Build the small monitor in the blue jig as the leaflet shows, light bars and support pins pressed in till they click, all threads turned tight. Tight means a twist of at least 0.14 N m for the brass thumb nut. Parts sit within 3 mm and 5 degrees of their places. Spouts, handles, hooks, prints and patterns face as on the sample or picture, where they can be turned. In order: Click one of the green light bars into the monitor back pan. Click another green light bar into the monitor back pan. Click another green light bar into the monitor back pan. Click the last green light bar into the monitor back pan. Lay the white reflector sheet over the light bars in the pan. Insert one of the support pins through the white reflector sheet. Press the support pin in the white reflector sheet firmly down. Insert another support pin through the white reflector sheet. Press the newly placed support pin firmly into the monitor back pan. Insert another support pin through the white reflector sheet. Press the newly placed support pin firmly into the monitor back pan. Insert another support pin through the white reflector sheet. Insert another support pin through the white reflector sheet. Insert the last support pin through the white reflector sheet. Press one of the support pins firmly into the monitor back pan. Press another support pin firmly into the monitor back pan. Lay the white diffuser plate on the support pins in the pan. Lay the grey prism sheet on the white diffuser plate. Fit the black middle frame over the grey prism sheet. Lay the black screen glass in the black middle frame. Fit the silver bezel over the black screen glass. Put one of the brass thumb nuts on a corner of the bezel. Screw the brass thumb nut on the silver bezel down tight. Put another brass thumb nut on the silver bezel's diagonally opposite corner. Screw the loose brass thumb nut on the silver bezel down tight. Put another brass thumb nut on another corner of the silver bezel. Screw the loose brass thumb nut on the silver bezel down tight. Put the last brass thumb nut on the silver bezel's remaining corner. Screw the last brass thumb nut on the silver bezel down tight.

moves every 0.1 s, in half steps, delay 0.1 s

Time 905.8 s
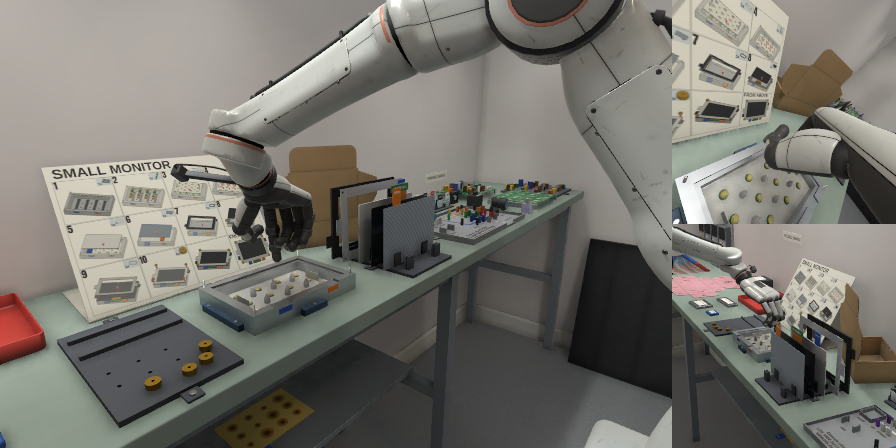C515 R470563435503599514521486597000t553589623i524578680m508565623r484563629l461567625e550474340

Rt490496494i500496499m500499492r500500492l505500490
Rt496497497i500493498m500500493l502501494
R503504500l502501495
R503510500
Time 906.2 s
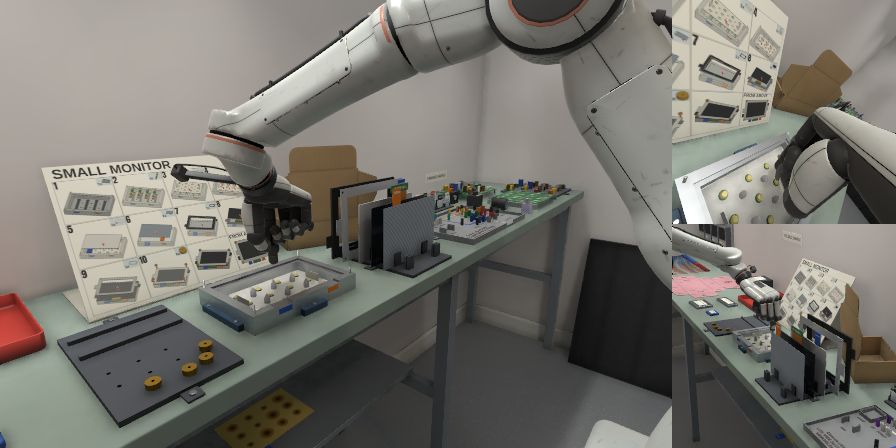C515 R470563435503599514521486597000t532565615i524570677m509561607r486557594l468554589e550474340

R501518498502500501500
R501524498
R501522498
R501514498
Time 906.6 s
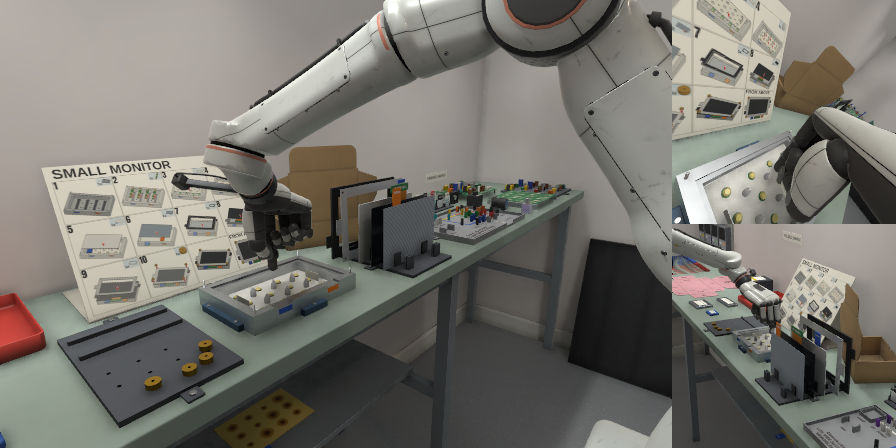C515 R470567435502599515521485597000t530562614i524568677m509562606r486557594l469555585e550475341

R503510500
R503512500
R503512500
R503510500
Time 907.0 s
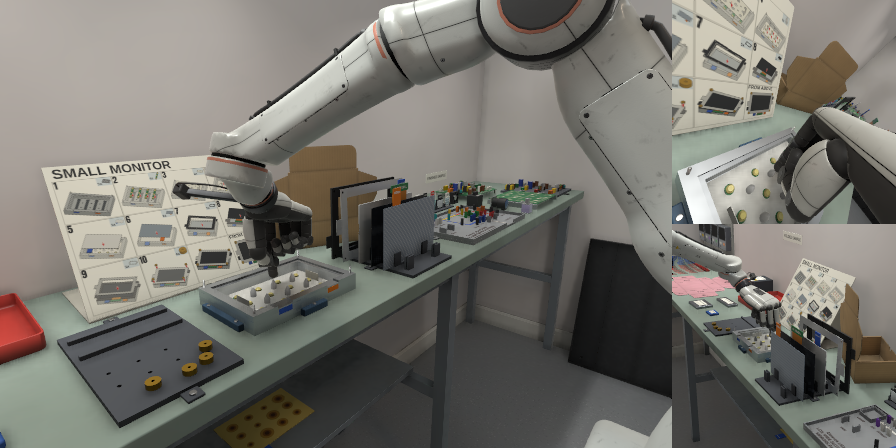C515 R470571435502599515521485597000t530562614i524568677m509562606r486557594l469555585e549475341

R503512500
R504516498
R505522496
R505528496
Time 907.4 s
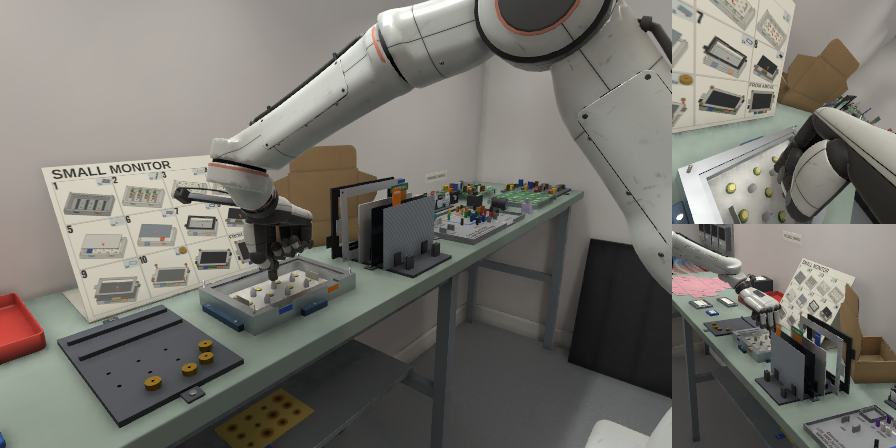C515 R470572435502599515521485597000t530562614i525567676m509562606r486557594l469555585e548475341

R505530496i500502501
hold
Ri499503501
hold
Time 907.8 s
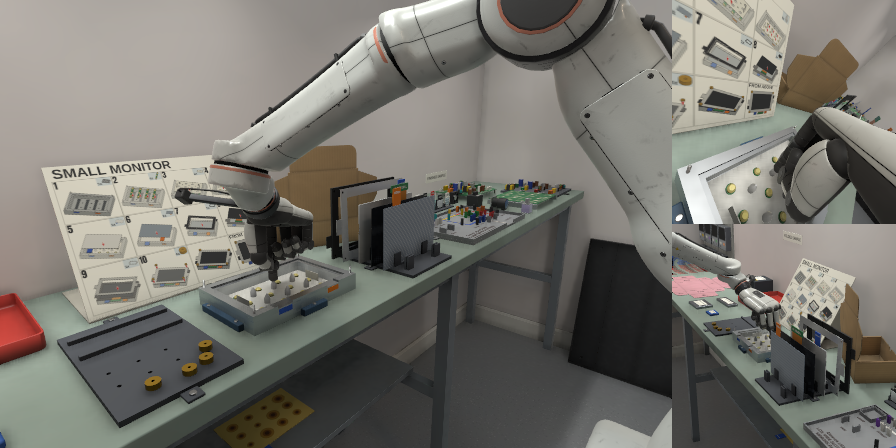C515 R470572435501599516521484597000t530562614i525566676m509562606r486557594l469555585e548475341

R504528495
R504522495i499504501
R504514498i499504501
R506500499i499504501
R510486500i499505502
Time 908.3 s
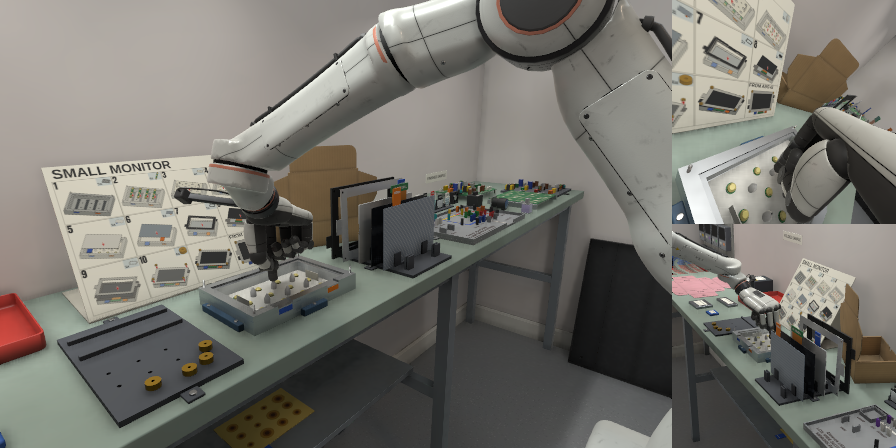C515 R470572435502599515521485597000t530562614i525566676m509562606r486557594l469555585e549475341

R528482503i499506502
R546482504i499503501
R561490505i500498499
R564496505
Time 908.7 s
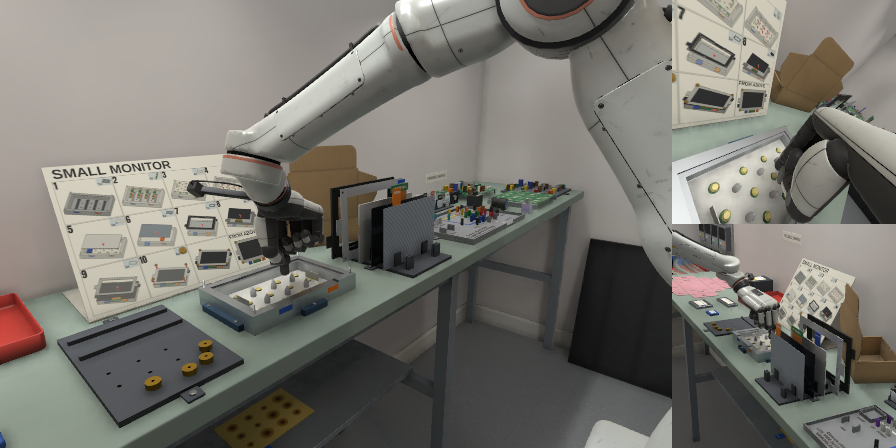C515 R477569435502599515521485597000t530562614i524571678m509562606r486557594l469555585e553473340

R551500505
R533500502i500499500
R517504500i500498500
R506508499i500499500
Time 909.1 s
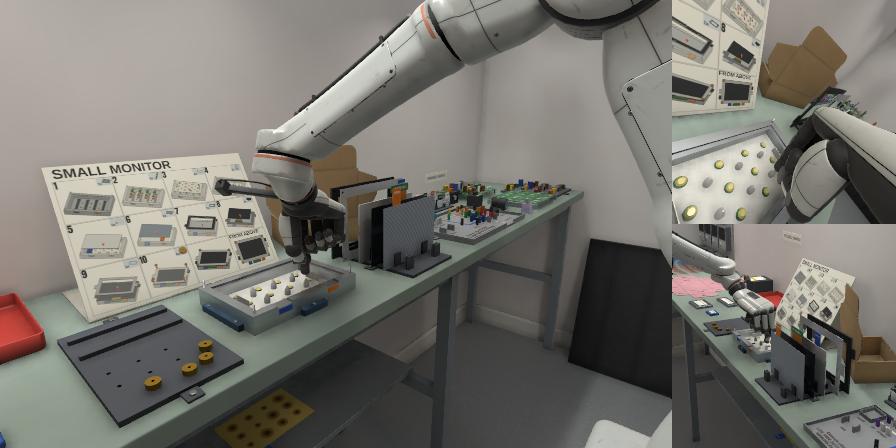C515 R486570436502599514521485597000t530562614i524569677m509562606r486557594l469555585e559469338

R501510498
R501512498
R503514500
R504516498
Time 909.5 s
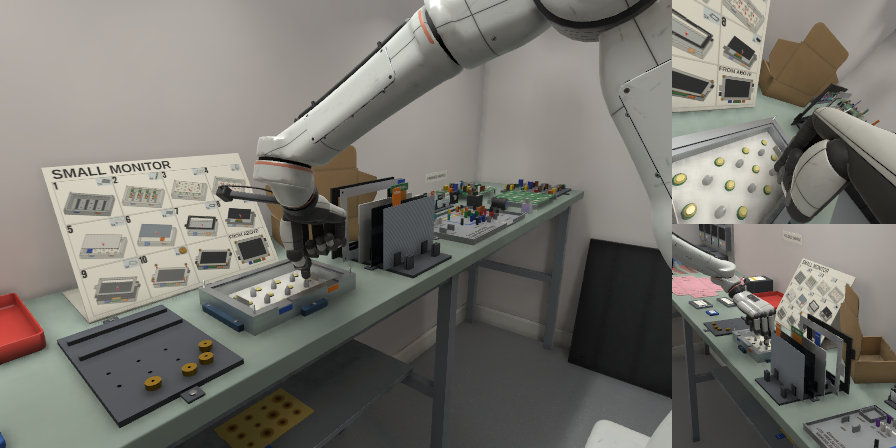C515 R486572436502599515521485597000t530562614i525567677m509562606r486557594l469555585e559469338

R505522496
R506528495i500502501
R506530495
Ri499503501
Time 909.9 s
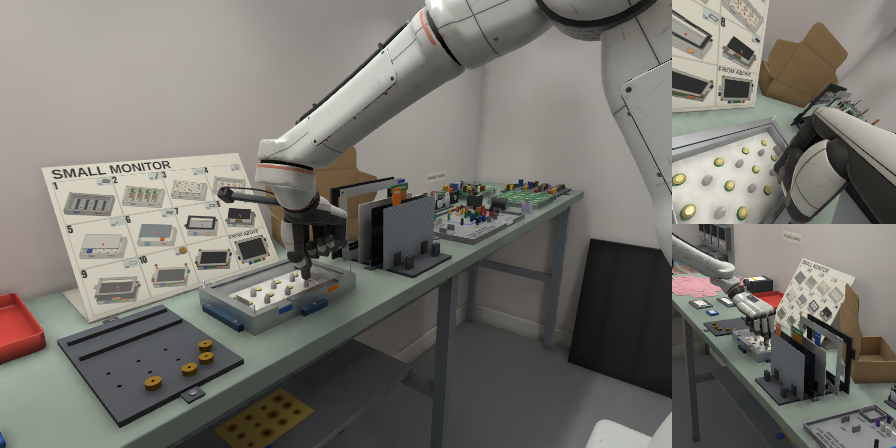C515 R487572436501599516521484597000t530562614i525566676m509562606r486557594l469555585e559469339

R504528495i499504501
hold
Ri499505501
R505524496i499505502
R502516497i499506502
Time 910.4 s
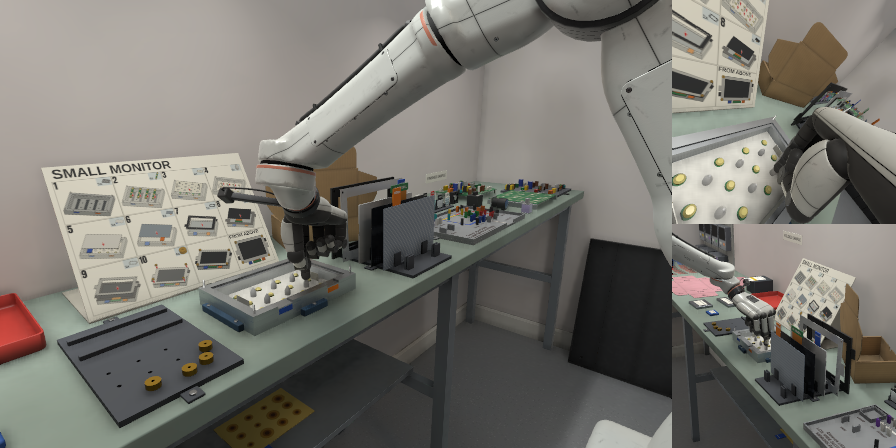C515 R487573436501599516521484597000t530562614i525566676m509562606r486557594l469555585e559469339

R502504497i499506502
R501488498
R503464500i499504501
R506446499i500501500
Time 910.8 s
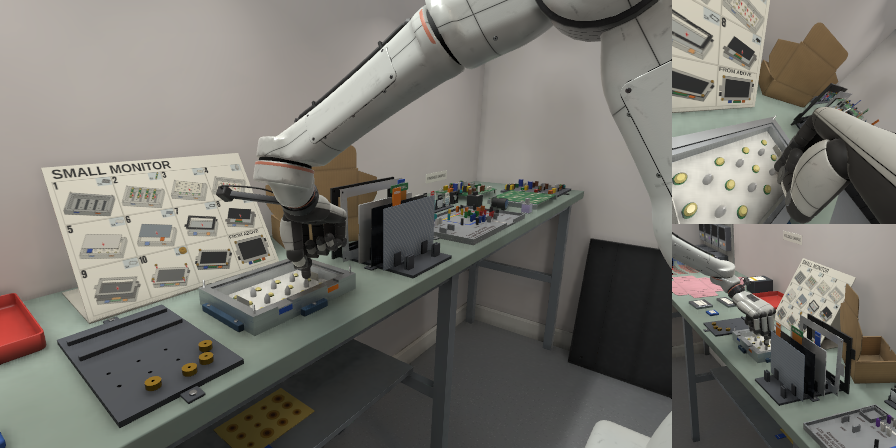C515 R486571436502599515521485597000t530562614i524570678m509562606r486557594l469555585e559469338

R504446498i500498499
R504462498i500499500
R501482498i500502501
R503494500i500502501
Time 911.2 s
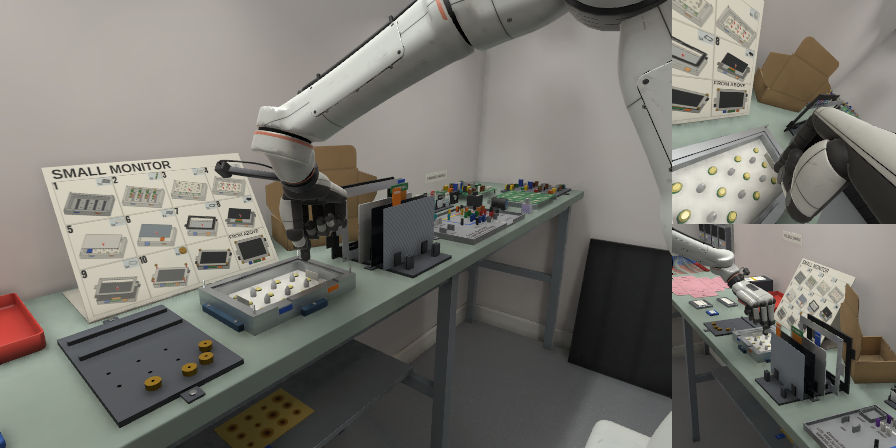C515 R487562436502599515521485597000t530562614i525566676m509562606r486557594l469555585e562467336

hold
hold
hold
Rt500501511i499512503m500500506
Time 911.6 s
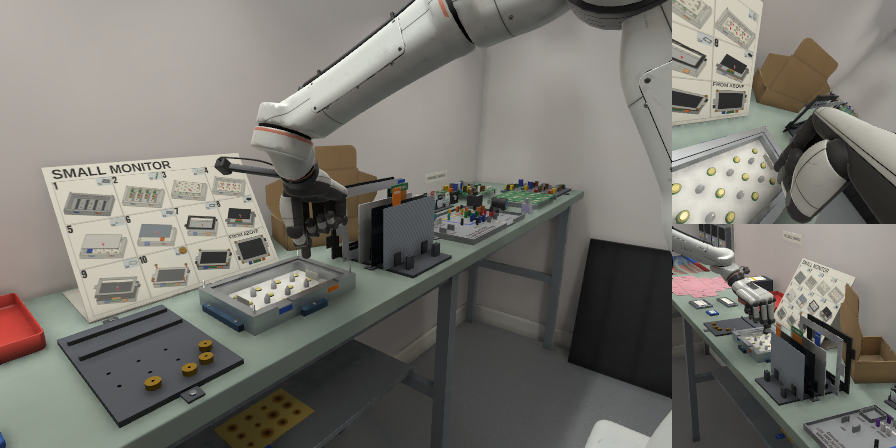C515 R487561436502599515521485597000t530562614i525568677m509562606r486557594l469555585e562467336

Rt497489541i500539506m499507531
Rt494455561i502561504m498540562
Rt493429549i508564498m499575563l501500500
R501498498t495437521i508544494m499572538
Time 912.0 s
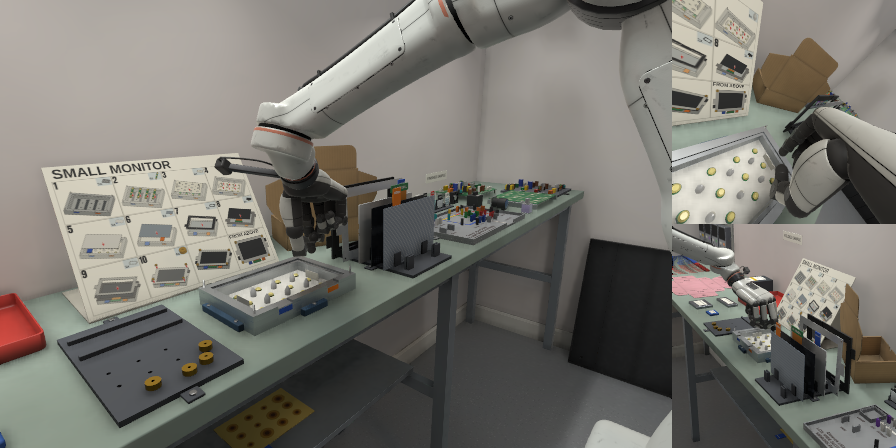C515 R487561436502599515521485597039t525539668i525617683m506581656r486557594l469555585e562467336

Rt498462500i507521495m503550510
Rt499485497i503507498m502522500
hold
R503498500t500504501i500497501m501498500
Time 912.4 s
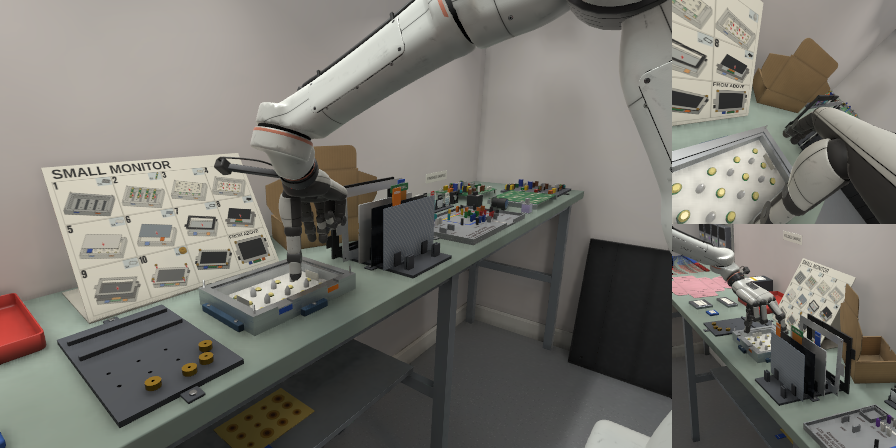C515 R487561436502599515521485597137t521485675i533648677m509648678r486557594l469555585e562467336

R510492503500496500500t500511501i500490501m500490500
R522482507500488500500t500511501i500489501m500488500
R542464511502474501500t500512500i500490500m500488500
R560450517502462501500t500511500i500490500m500488500
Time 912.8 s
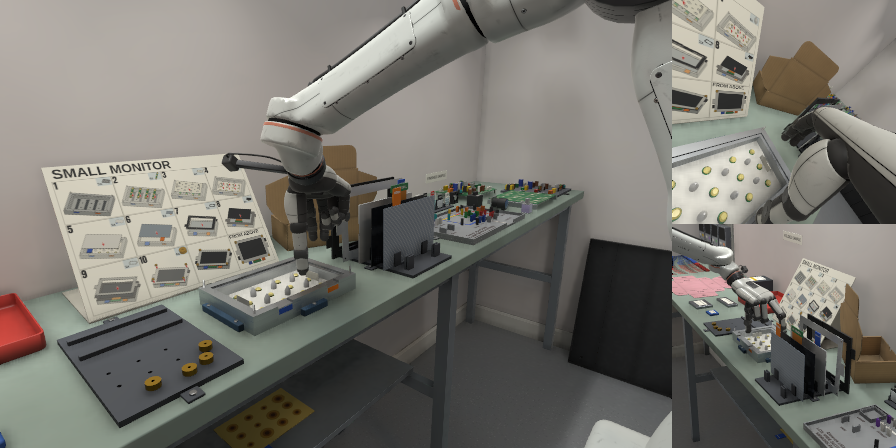C515 R490559437502599515514485598121t522496677i533638678m509638678r486557594l469555585e565466335

R569442521502458501500t499512500i500490500m500488500
R569442521502456501500t500512500i500490500m500488500
R561448518502460501500t500511500i500490500m500488500
R551456515502468501500t500510500i500490500m500488500
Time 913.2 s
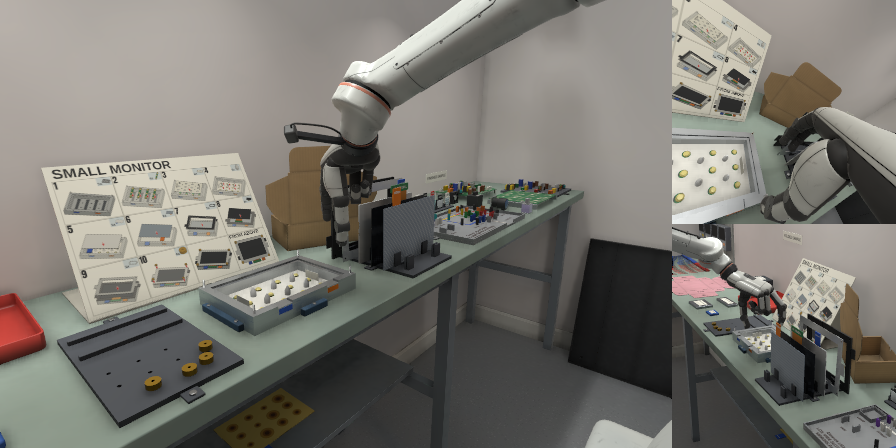C515 R504547441497599516481484597092t521511677i533625678m509623678r486557594l469555585e581461326

R545462513502474501500t500509500i500490500m500488500
R543466512502474501500t500509500i500490500m500488500
R542466514500474500500t500509500i500489500m500488500
R539466514500476500500t500509500i500488500m500488500
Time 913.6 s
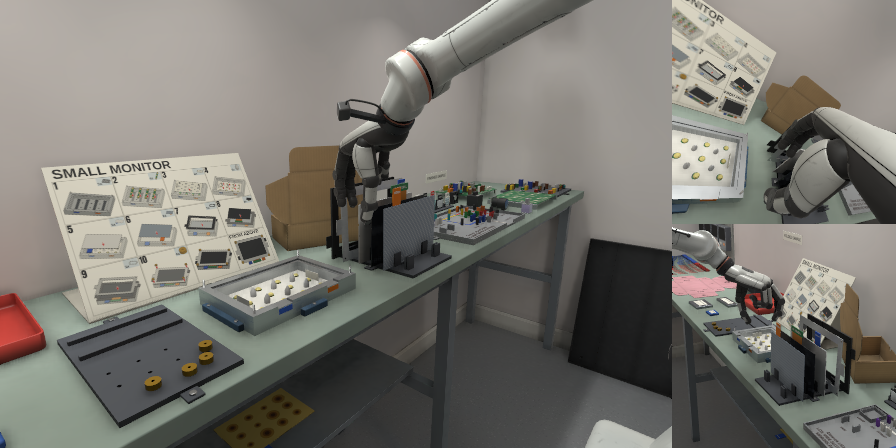C515 R514539444493598516461483590067t521522677i533612679m509607678r486557594l469555585e588460320

R538468513500476500500t500509500i500487500m500488500
R539468511502474501500t500510500i500486500m500488500
R541464512502472501500t500510500i500486500m500489500
R545462513500472500500t500511500i500493500m500494500
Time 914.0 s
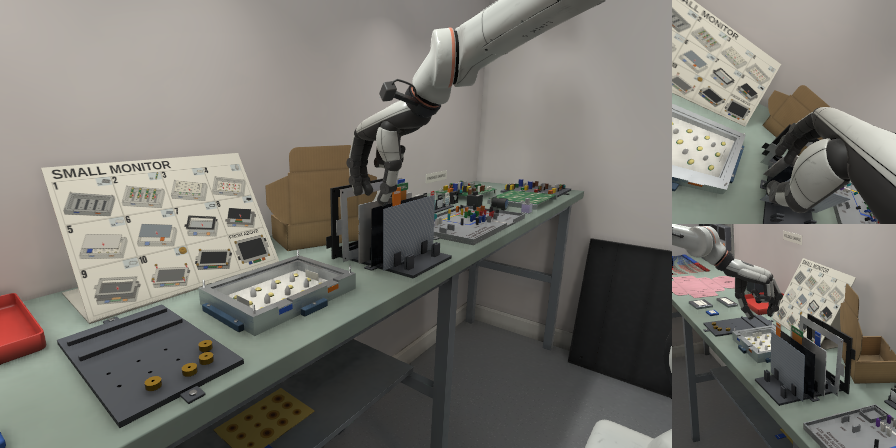C515 R522532447490598515444482581040t521533677i533596679m509592678r486557594l469555585e590460319

R542464514500472500500t500511500i500493500m500496500
R535470510500476500500t500506498i500494498m500495498r500500499l501501499
R524478508500482500500t502523493i498484496m499487495r500501496l501501497
R514488505t500502500i500499500m500501500r500501500l501500500
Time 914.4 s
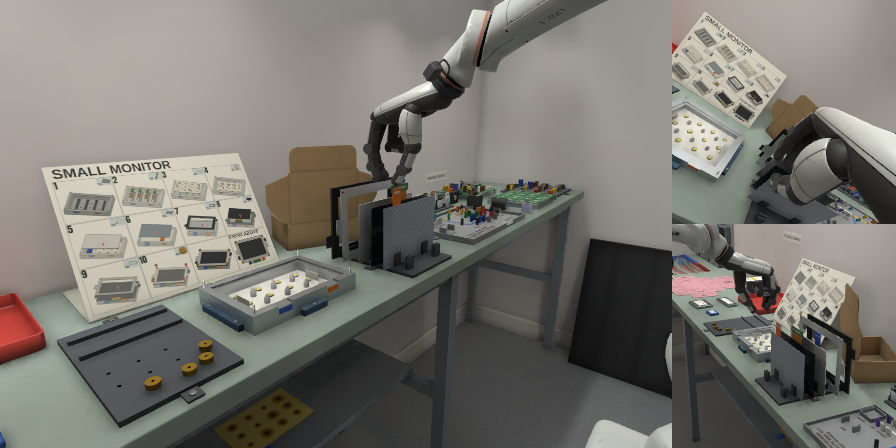C515 R530525449488598514430482569019t522545676i533585678m509585677r486557593l470555584e590460321

Rt501513497i499495499m500496499r500500499l500500499
Rt499490504i502508502m501507503r500500502l500500502
R501500498500500500500t499494502
R501500498
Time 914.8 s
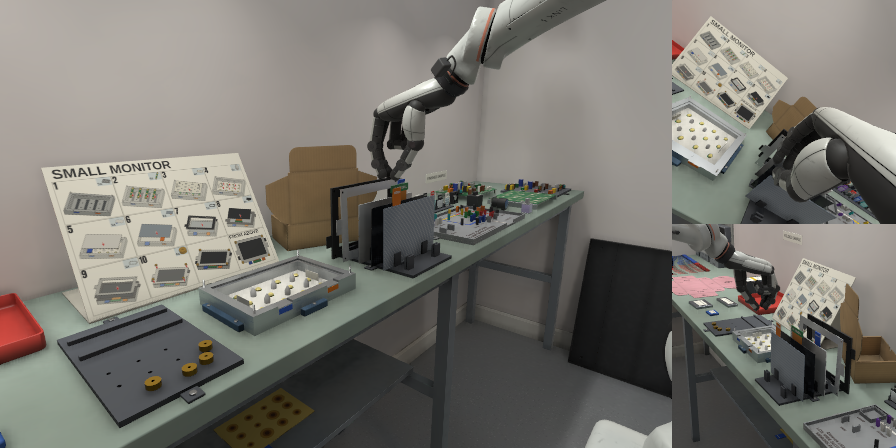C515 R531524450487598513428482567010t522552675i533583677m509583677r486557593l470556584e590460323

hold
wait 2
R500500497
hold
hold
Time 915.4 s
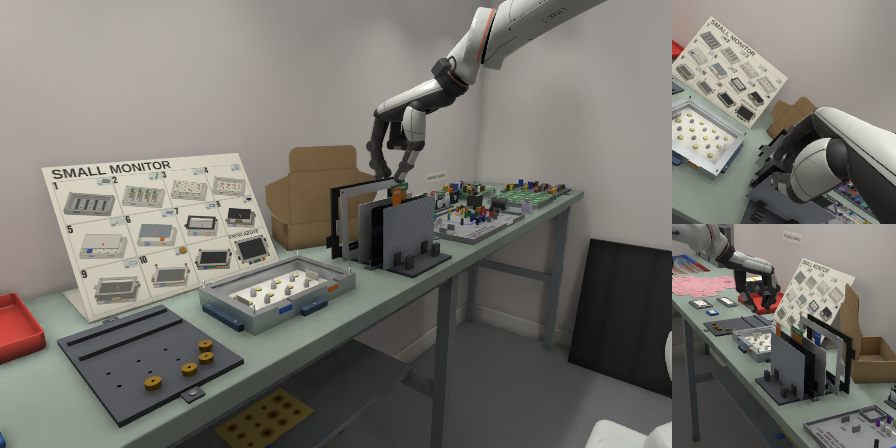C515 R531524450487598513428482567018t521547677i534587678m509586678r486557594l470556585e590460323

hold
B502496500
B506487500
B513474500
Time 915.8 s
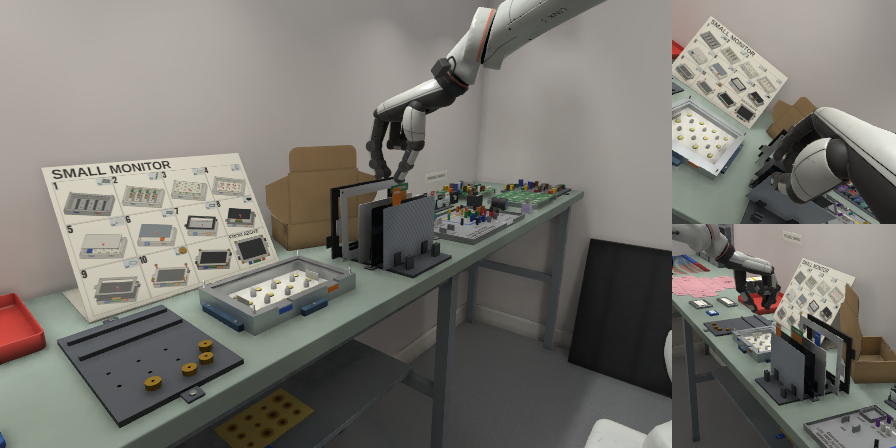C515 R531524451488598514428482567018t521547677i534587678m509586678r486557594l470556585e590460323

B519463500
B523454500
B525449500
B526446500
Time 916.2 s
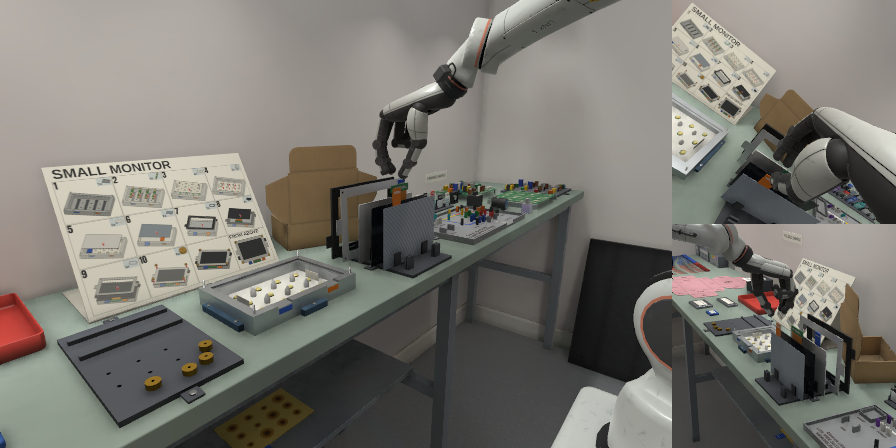C515 R537524469488598514428482567019t521547677i534587678m509586678r486557594l470556585e594460339

B526447499
B524452499
B520459500
B515470500
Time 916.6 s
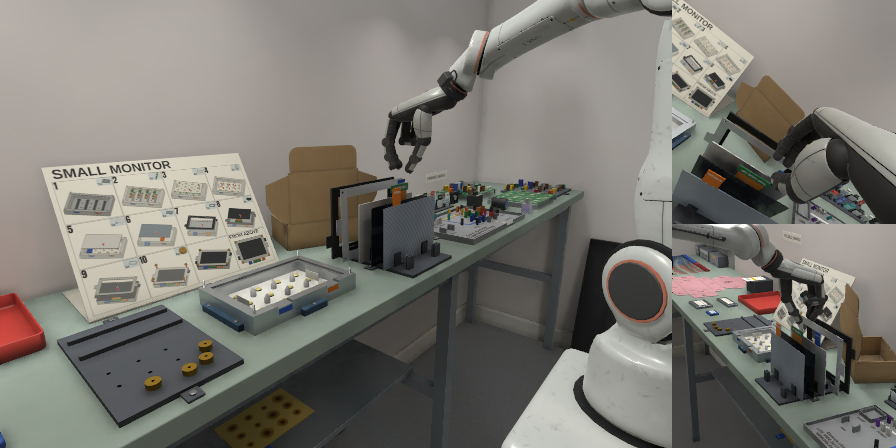C515 R544524494487598513428482567019t521547677i534587678m509586678r486557594l470556585e602460364

B509482500
hold
hold
R498514496 B500500500
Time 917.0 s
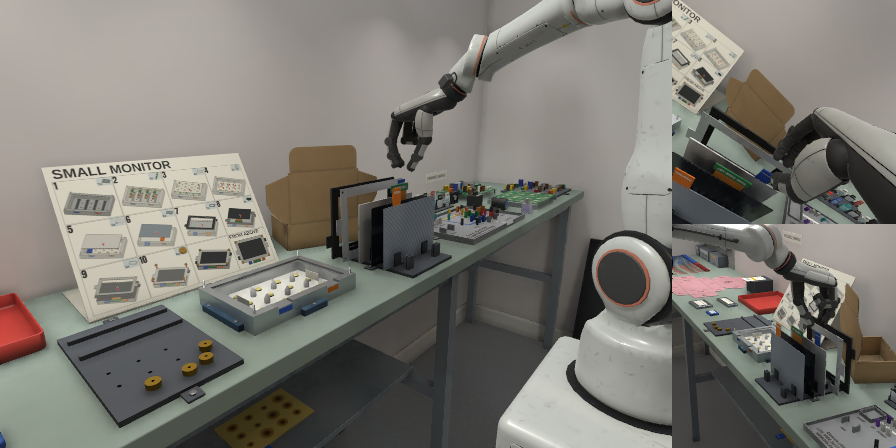C515 R546524501487598513428482567019t521547677i534587678m509586678r486557594l470556585e605460373

R496534502500500500500
R495548506
R495544504
R497532500
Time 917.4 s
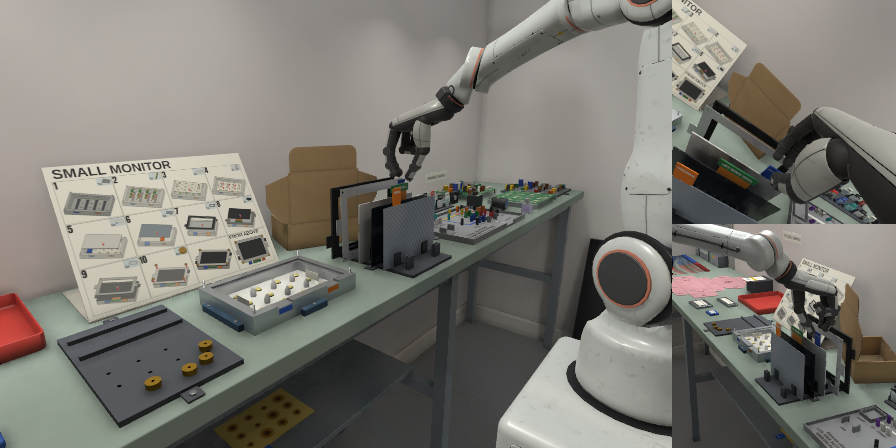C515 R545532501488598513428482567019t521547677i534587678m509586678r486557594l470556585e604460375

R497516500t500503500i500497500m500497500
R498508499t500505500i500495500m500495500
R500504500t500505500i500495500m500495500
Rt500505500i500494500m500495500
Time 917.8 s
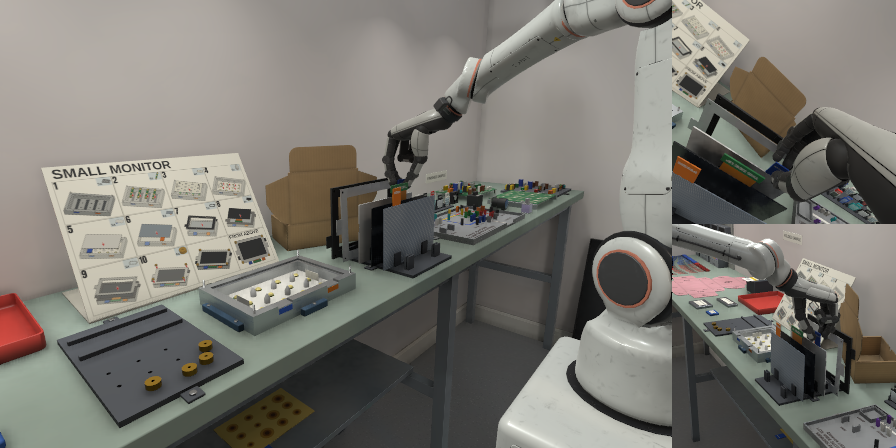C515 R545536502487598513428482567012t521550677i534583678m509583678r486557594l470556585e604461376

R501500498t500504500i500494500m500495500
Rt500504500i499494500m500495500
Rt500505500i499494500m500494500
Rt500502500
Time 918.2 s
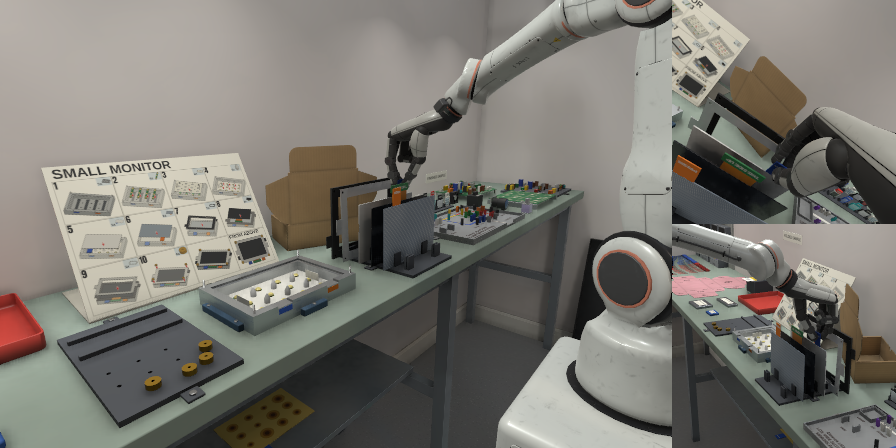C515 R545536502487598513428482567001t521555677i534577679m509577678r486557594l470556585e604461376

Rt501510496i499495497m499496497r500500498l501500499
R500498500t502522491i498491495m499492494r500500496l501500496
R500490500t503531487i497487494m499488493r500500496
R501478498t503528488r500500496l501501496
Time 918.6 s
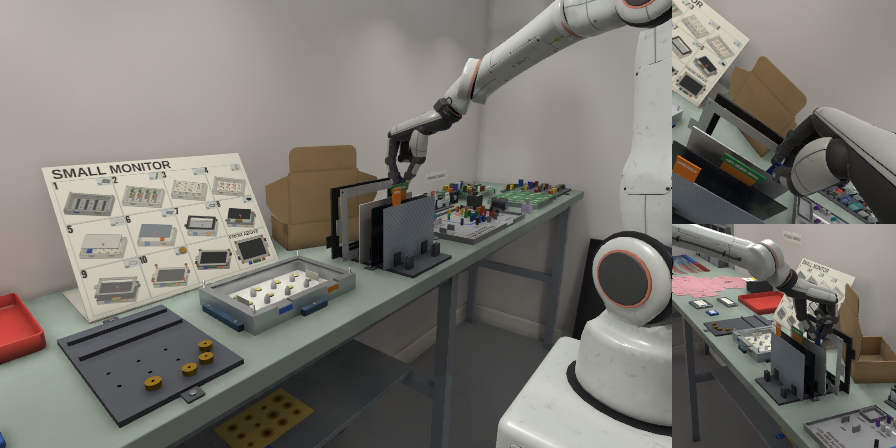C515 R545536502487598513428482567000t521557676i534575678m509576677r486557591l470556582e604461376

R501460498t503527489m499487494r500500496l501501496
R498448496r500500496
R489448485r500501496l500501497
R474458468500498500500r500501496l500501497
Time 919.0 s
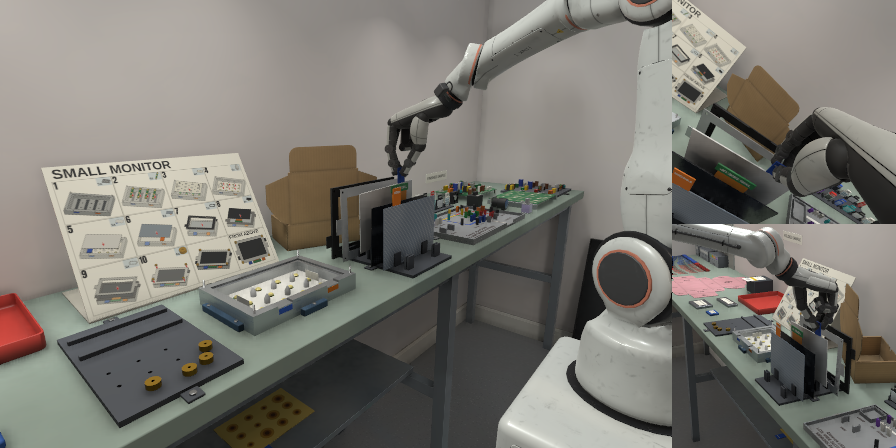C515 R544527501487598513428482567000t521557676i534575678m510575677r486557586l470557578e604460375

R453470449
R436478431500498497500r499501496l500501497
R429482421501496496500
R430484419501494496500
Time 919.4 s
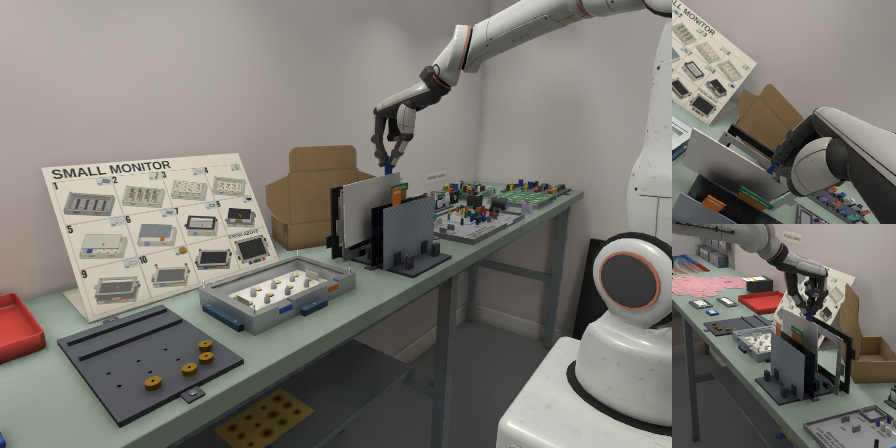C515 R533521489489598513427483566000t521557676i534575678m510575677r486558582l469558574e606460368

R430484419501490496500r500502498l500501498
R431482422502488494500
R429482421501488491500
R429480418503484490500
